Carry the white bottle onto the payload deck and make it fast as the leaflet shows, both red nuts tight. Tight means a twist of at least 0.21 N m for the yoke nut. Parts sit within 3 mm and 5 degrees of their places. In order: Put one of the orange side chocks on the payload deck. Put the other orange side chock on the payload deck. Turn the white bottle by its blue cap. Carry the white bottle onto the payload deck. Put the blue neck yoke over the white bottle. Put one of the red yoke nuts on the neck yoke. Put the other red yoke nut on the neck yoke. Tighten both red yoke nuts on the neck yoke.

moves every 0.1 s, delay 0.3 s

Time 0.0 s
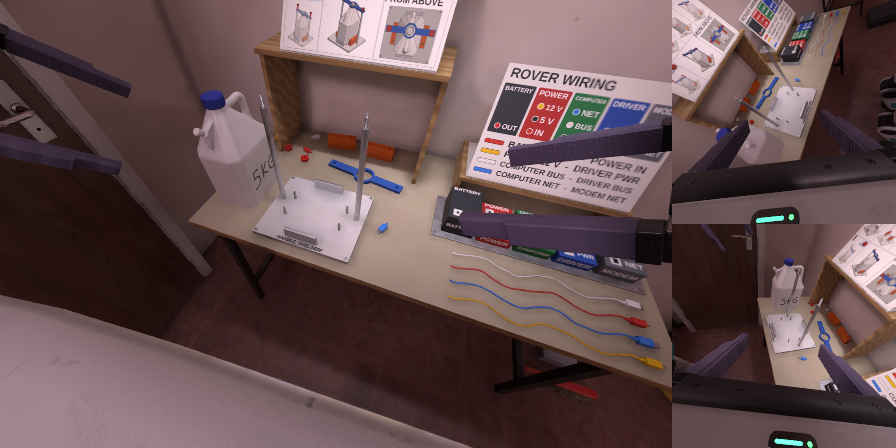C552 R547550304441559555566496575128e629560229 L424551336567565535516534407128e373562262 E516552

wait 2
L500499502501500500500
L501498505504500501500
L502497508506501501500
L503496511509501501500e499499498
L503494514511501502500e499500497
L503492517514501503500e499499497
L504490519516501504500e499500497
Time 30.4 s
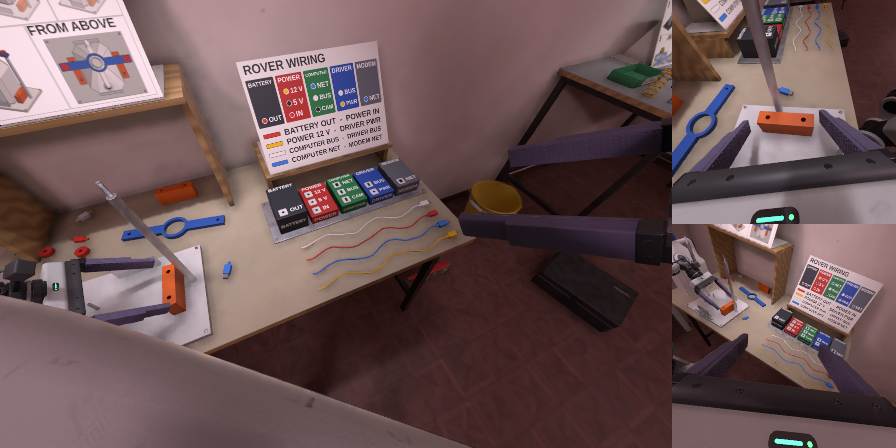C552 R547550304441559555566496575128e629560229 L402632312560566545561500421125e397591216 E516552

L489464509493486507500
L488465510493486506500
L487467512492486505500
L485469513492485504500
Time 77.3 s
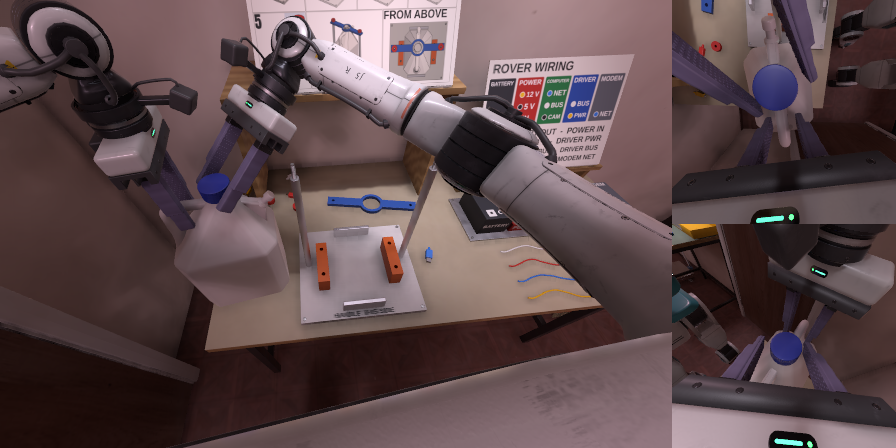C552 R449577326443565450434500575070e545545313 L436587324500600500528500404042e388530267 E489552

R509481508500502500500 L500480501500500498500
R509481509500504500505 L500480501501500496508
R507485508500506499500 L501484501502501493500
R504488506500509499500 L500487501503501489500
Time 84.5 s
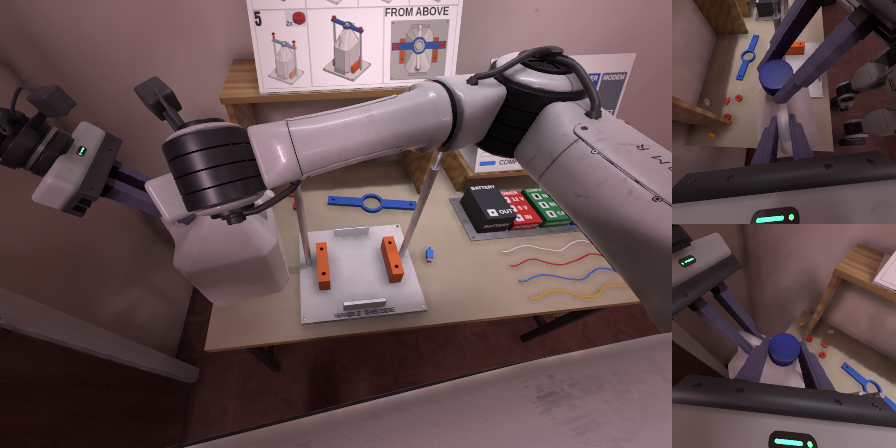C552 R450576330457566561582500558050e550532313 L438586324555582515527500404019e373541244 E489552

R505458495 L502463496e499486500
R506459493 L503463493e498489497
R507461490 L505465490501500499500e499490499
R510463488 L507467488e498490497
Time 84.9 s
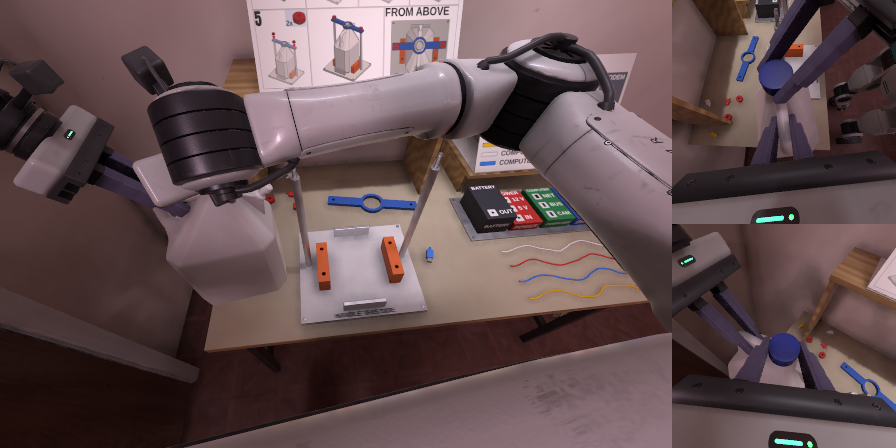C552 R450570330456567561582501558050e551529313 L438579323555583514526499404019e374539245 E489552

R512460486503500500500 L510464486e497490497
R514459484 L511463484e498491495
R515460483503499500500 L513464483501499499500e498490495
R516462484 L514466482501498500500e499488497
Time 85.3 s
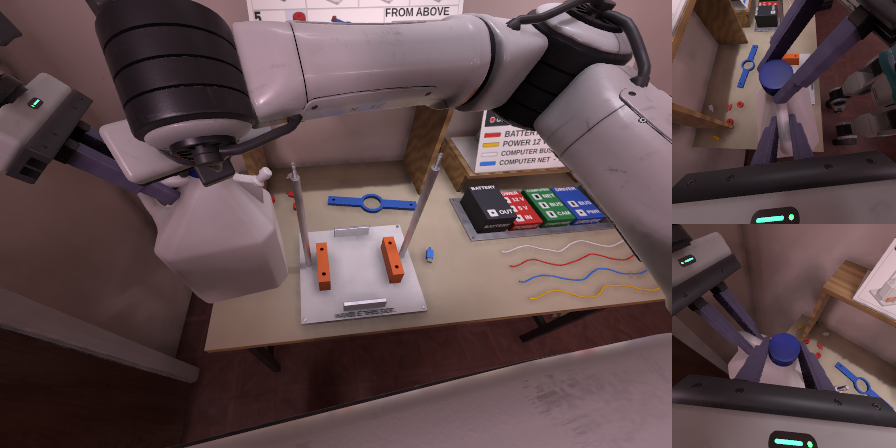C552 R453558326457567561582501557050e551523313 L441568320555582514526499403019e374535245 E489552

R517463484503498501500 L515467482501497500500e499489497
R519464484503497501500 L516468482501497500500e500489499
R520466484503497500500 L518470482501496499500e500490499
R522468484503496500500 L520472482501495499500e501489500
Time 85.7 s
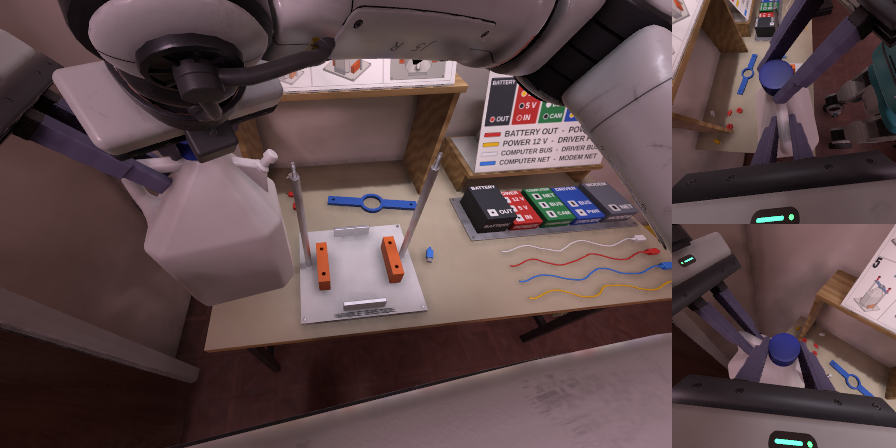C552 R458546320455566560581501559050e554516312 L447555313555582515528499404019e373531244 E489552

R523470485503494500500 L522475482501494500500e501487500
R524473486503493501500 L523477483501493500500e502487502
R525476488503492501500 L524480484501492500500e503488504
R525478489502492501500 L525482485501491500500e505487507
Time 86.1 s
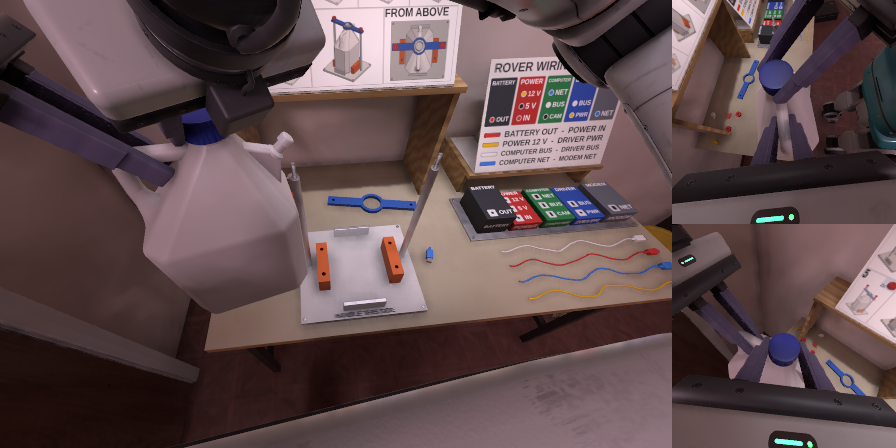C552 R466536314451566557576501565050e561512311 L455546306554582519535499406019e374526244 E489552

R526480491502491501500 L526484487501491500500e506485508
R526481493503491501500 L526485489501490499500e509483510
R526483495503490501500e535509494 L526487491501490499500e510483512
R525484498503490501500e535511492 L526488493501490500500e512480514
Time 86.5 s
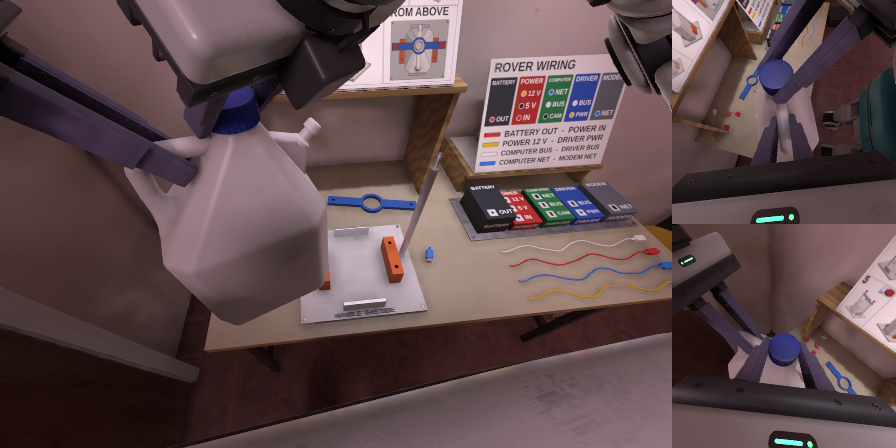C552 R476531309444566550567501575050e573513311 L466541300550582527547500412019e375521247 E489552

R524485501502490501500e534514490 L525490496501490500500e515480516
R523486503503490501500e532515489 L525491498501490500500e518479516
R522487505503490501500e530515488 L524492501501490500500e518479515
R521488507503490501500e528515488 L523493502501490500500e521479515
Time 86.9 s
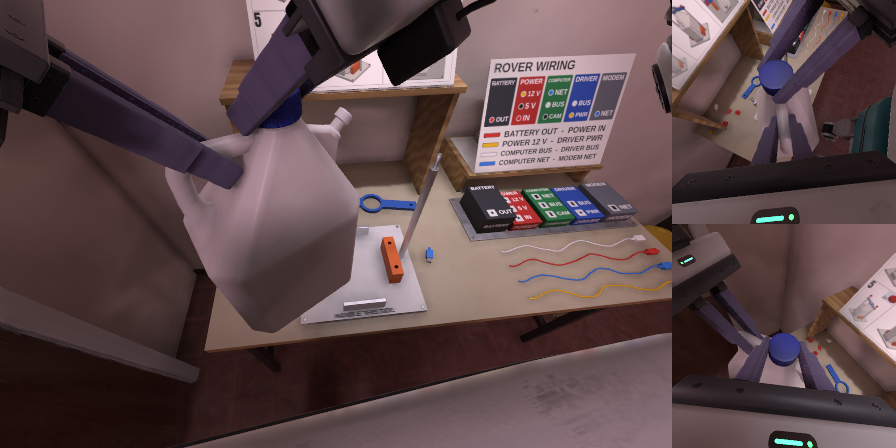C552 R486529308436566540554501584050e587519309 L478538297545582535561500421019e380513252 E489552

R520490508502490502500e525516487 L521494504501490500500e522481515
R518491509502491502500e522515488 L520495505501490500500e523483514
R516492511503490502500e518514489 L518496507501490500500e523484512
R515493512503490502500e514513490 L517498508501490500500e523484510
